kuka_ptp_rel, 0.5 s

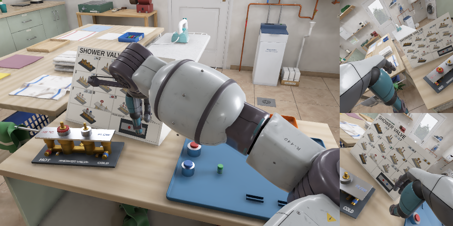R joints 127 45 -77 111 63 -83 58, 779 -109 127, 0 0 -100, 99 12 0, 47, tips 21 24 153, 34 91 155, 9 91 155. L joints 133 67 -57 113 81 -98 42, 673 349 315, 0 0 -100, -100 0 0, 119, tips 21 14 152, 30 -130 154, 6 -130 154. Torso joints 273. Camera 165 -341 547, 84 19 -51, 22 -98 -1

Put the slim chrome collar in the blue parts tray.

R: PTP_REL {A1 3.13, A2 -11.17, A3 0.02, A4 -1.33, A5 0.01, A6 -6.26, A7 8.19}
R: GRIP(46.3)
L: PTP_REL {A1 -0.07, A2 0.02, A3 -0.03, A4 0.02, A5 -0.03, A6 0.07, A7 0.01}
